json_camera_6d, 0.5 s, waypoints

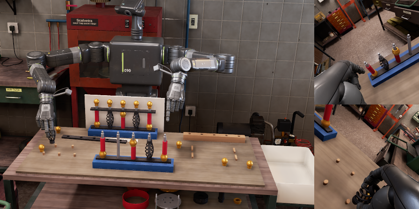R -483 133 1847, 4 95 31, 10 30 -95, 28, tips 15 22 125, 23 65 125, 6 65 126, -10 43 56, -22 42 51. L 50 40 1767, -16 92 36, 7 -35 93, 71, tips 15 13 123, 15 -104 124, 6 -43 75, -10 -40 66, -21 -39 59. Base. Camera 1755, 3 -94 -35
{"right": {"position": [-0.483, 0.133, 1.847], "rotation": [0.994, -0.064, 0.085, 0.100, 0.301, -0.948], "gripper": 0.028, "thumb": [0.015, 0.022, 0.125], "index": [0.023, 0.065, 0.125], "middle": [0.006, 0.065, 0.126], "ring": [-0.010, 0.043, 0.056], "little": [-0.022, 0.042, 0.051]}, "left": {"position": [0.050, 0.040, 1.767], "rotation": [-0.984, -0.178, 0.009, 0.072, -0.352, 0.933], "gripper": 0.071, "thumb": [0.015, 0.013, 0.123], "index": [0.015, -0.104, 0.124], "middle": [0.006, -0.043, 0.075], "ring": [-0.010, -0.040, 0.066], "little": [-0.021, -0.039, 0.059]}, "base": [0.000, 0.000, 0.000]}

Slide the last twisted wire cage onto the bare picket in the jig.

{"right": {"position": [-0.401, 0.073, 1.779], "rotation": [0.994, -0.065, 0.086, 0.102, 0.302, -0.948], "gripper": 0.013, "thumb": [0.015, 0.035, 0.122], "index": [0.023, 0.060, 0.125], "middle": [0.006, 0.059, 0.124], "ring": [-0.010, 0.043, 0.056], "little": [-0.022, 0.042, 0.051]}, "left": {"position": [0.050, 0.041, 1.766], "rotation": [-0.984, -0.178, 0.008, 0.072, -0.352, 0.933], "gripper": 0.071, "thumb": [0.015, 0.012, 0.124], "index": [0.015, -0.105, 0.124], "middle": [0.006, -0.043, 0.075], "ring": [-0.010, -0.040, 0.065], "little": [-0.021, -0.039, 0.059]}, "base": [0.000, 0.000, 0.000]}
